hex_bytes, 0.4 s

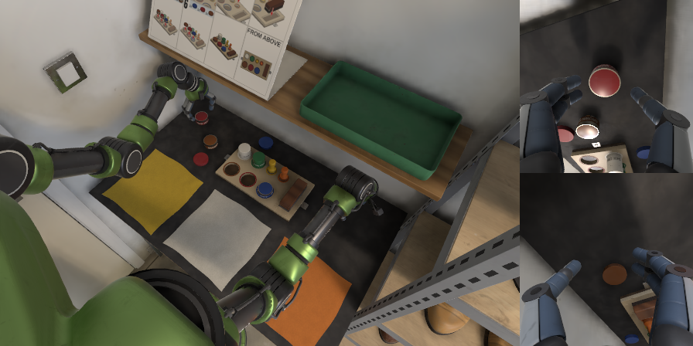R 311 920 437, 0 100 0, -85 0 -53, 73, tips 0 -46 145, 12 45 146, -12 44 146. L -221 939 864, 0 100 0, 83 0 56, 70, tips 0 44 145, 12 -43 146, -12 -42 147. Base. Camera 991, 1 85 52, 100 -1 0

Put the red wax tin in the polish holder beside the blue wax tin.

8008008008008008006A98008008008008008008008008007FD7F48C480080080070F800800800800800800800800800800800800
